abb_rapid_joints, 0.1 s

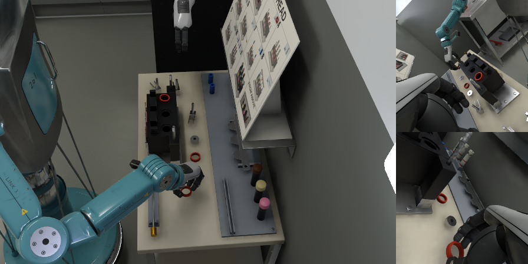R joints 36 44 -49 98 50 -52 2, 491 -201 50, 0 -1 -100, 79 61 0, 25, tips 16 26 124, 24 66 125, 6 66 125. L joints 68 44 -54 79 100 -84 -62, 509 226 217, 0 0 -100, 0 100 0, 36, tips 15 -21 124, 24 -72 126, 7 -72 125. Torso joints 359. Base. Camera 447 -846 1075, 7 64 -77, 100 -9 2
T_ROB_R: MoveAbsJ [36.2,43.8,-48.8,97.8,49.5,-52.0,2.3], vmax, fine, tool0;
T_ROB_R: g_MoveTo 24.9;
T_ROB_R: Set_thumb [15.6,26.1,124.1];
T_ROB_R: Set_index [23.8,66.1,125.3];
T_ROB_R: Set_middle [6.3,65.9,125.5];
T_ROB_L: MoveAbsJ [68.1,43.7,-54.4,79.1,100.4,-83.8,-61.6], vmax, fine, tool0;
T_ROB_L: g_MoveTo 35.8;
T_ROB_L: Set_thumb [15.3,-21.4,124.0];
T_ROB_L: Set_index [23.9,-72.4,125.5];
T_ROB_L: Set_middle [6.6,-72.2,125.2];
Set_torso [359.0];
Set_base [0.0,0.0,0.0];

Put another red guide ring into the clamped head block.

T_ROB_R: MoveAbsJ [37.2,43.4,-49.1,97.7,50.6,-52.6,1.0], vmax, fine, tool0;
T_ROB_R: g_MoveTo 9.7;
T_ROB_R: Set_thumb [15.6,33.5,122.4];
T_ROB_R: Set_index [23.4,63.5,124.7];
T_ROB_R: Set_middle [6.2,61.4,123.9];
T_ROB_L: g_MoveTo 35.6;
T_ROB_L: Set_thumb [15.4,-21.8,124.3];
T_ROB_L: Set_index [23.8,-72.4,125.5];
T_ROB_L: Set_middle [6.7,-72.4,125.3];
Set_base [-0.2,0.0,0.0];
